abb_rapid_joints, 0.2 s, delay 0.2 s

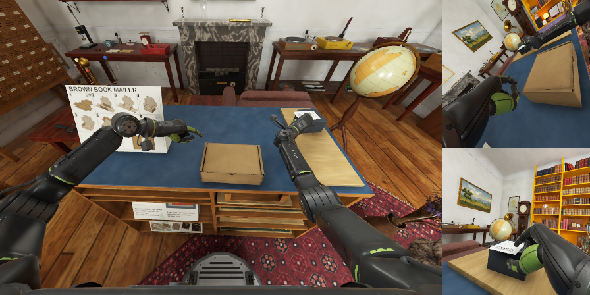R joints 44 12 -17 48 -72 -54 122, 729 -414 932, 75 -43 -50, 6 -71 71, 18, tips 15 23 125, 15 70 125, 6 43 74, -10 40 67, -21 39 60. L joints 49 49 -45 102 83 -53 -19, 525 140 966, 17 -26 -95, -54 79 -31, 0, tips 32 -78 95, 28 -109 122, 5 -40 64, -10 -38 59, -22 -37 55. Torso joints 417. Base. Head 0 47. Camera 104 1 1391, 68 0 -73, 0 -100 0
T_ROB_R: MoveAbsJ [44.2,12.0,-17.0,47.8,-72.2,-54.4,122.5], vmax, fine, tool0;
T_ROB_R: g_MoveTo 18.1;
T_ROB_R: Set_thumb [15.0,23.5,124.6];
T_ROB_R: Set_index [15.0,69.8,125.1];
T_ROB_R: Set_middle [6.3,43.4,74.1];
T_ROB_R: Set_ring [-9.9,40.3,66.5];
T_ROB_R: Set_little [-21.4,39.1,59.9];
T_ROB_L: MoveAbsJ [49.1,48.6,-44.7,102.3,82.9,-53.4,-19.3], vmax, fine, tool0;
T_ROB_L: g_MoveTo 0.0;
T_ROB_L: Set_thumb [32.3,-77.8,94.6];
T_ROB_L: Set_index [28.4,-109.3,121.6];
T_ROB_L: Set_middle [5.5,-40.0,63.8];
T_ROB_L: Set_ring [-9.7,-37.7,58.7];
T_ROB_L: Set_little [-22.1,-37.1,54.7];
Set_torso [417.4];
Set_base [0.0,0.0,0.0];
Set_head [0.0,46.9];

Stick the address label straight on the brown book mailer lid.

T_ROB_R: MoveAbsJ [46.0,12.0,-17.3,44.6,-72.8,-53.5,124.1], vmax, fine, tool0;
T_ROB_R: g_MoveTo 17.9;
T_ROB_R: Set_thumb [15.2,23.5,124.8];
T_ROB_R: Set_index [14.7,70.1,125.1];
T_ROB_R: Set_middle [6.3,43.4,74.2];
T_ROB_R: Set_ring [-9.9,40.3,66.6];
T_ROB_R: Set_little [-21.1,39.2,60.0];
T_ROB_L: Set_thumb [33.0,-78.2,94.4];
T_ROB_L: Set_index [28.3,-108.9,121.9];
T_ROB_L: Set_middle [5.5,-40.1,63.7];
T_ROB_L: Set_ring [-9.8,-37.9,58.9];
T_ROB_L: Set_little [-22.1,-37.3,54.2];
Set_base [0.1,0.0,0.0];
